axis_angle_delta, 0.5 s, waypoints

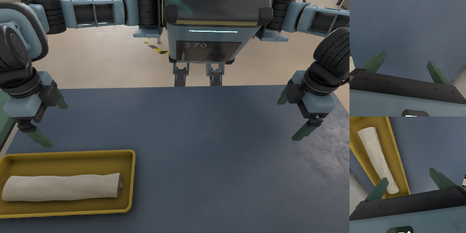R 568 -430 142, 4 2 -100, -100 -8 -4, 110. L 517 187 124, 0 0 -100, 100 4 0, 110. Base. Camera 840 -121 557, -59 -1 -81, -3 100 1

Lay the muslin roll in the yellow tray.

done
